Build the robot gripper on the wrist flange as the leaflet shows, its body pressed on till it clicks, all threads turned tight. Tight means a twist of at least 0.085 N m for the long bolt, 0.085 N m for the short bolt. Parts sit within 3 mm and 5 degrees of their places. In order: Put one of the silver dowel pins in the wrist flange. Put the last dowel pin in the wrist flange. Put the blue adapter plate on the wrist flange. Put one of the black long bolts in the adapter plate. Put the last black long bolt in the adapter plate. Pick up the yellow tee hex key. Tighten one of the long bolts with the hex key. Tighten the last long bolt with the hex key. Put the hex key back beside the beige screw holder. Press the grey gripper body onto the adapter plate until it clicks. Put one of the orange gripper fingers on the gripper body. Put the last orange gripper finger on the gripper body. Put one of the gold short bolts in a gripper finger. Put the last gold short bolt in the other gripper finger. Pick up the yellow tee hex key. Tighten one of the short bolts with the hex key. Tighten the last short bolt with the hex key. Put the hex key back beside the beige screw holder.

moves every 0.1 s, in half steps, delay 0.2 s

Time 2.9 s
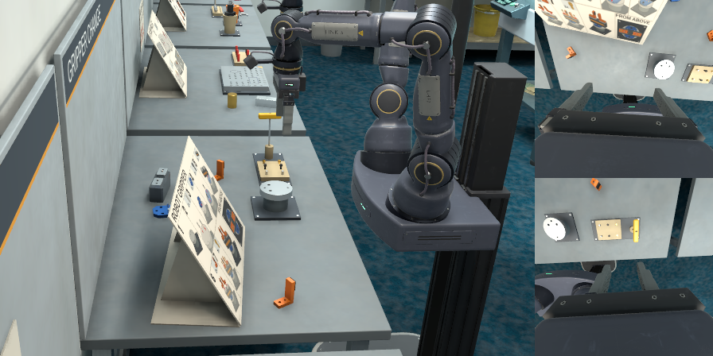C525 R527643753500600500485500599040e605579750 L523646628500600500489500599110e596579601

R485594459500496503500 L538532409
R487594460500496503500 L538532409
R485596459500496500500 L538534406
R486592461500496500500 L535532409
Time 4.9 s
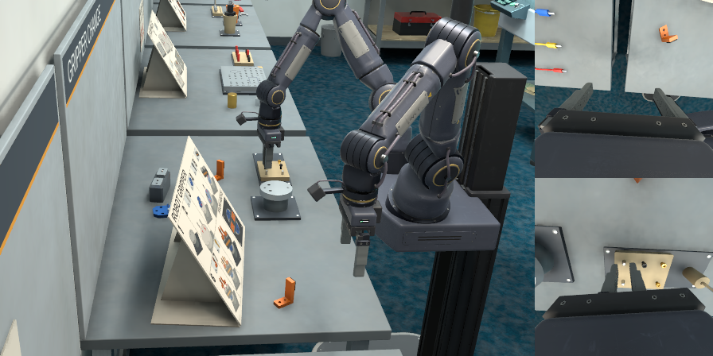C525 R515717724500600500475500597020e554595749 L556680540500600500489500599110e603582589

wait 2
R502498501 L503498503
hold
R504498501
hold
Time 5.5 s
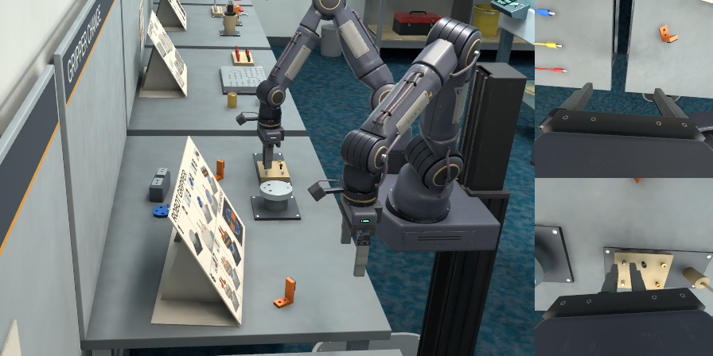C525 R515717725500600500475500597020e554595749 L557680540500600500489500599110e603582589

R502498501
R500500500
R500512500
R502524501 L502498501
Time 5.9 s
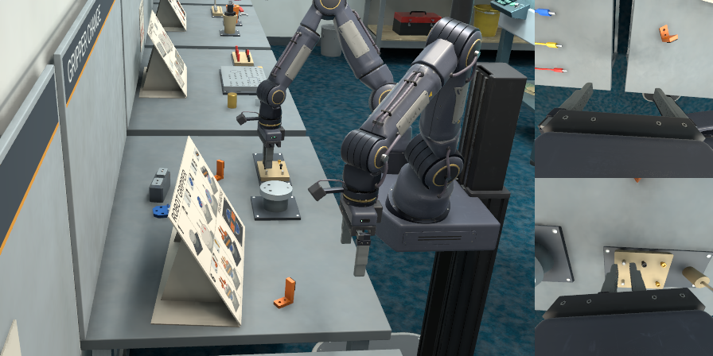C525 R515717725500600500475500597020e554594749 L557680540500600500489500599110e603582589

R500526503
R502520501
R502510501
hold
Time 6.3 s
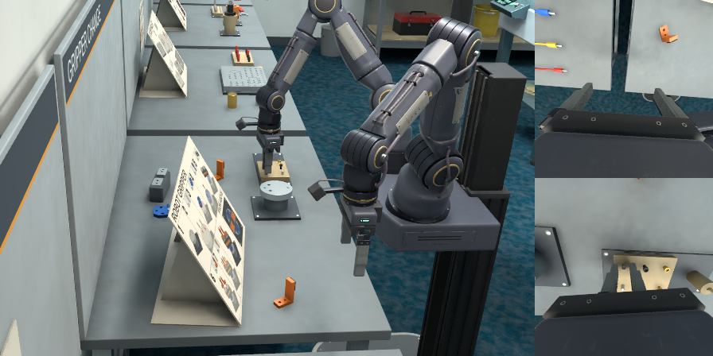C525 R515721725500600500475500597020e551597749 L556680540500600500489500599110e603582589

hold
R502498501500500500480
hold
hold
R503500500
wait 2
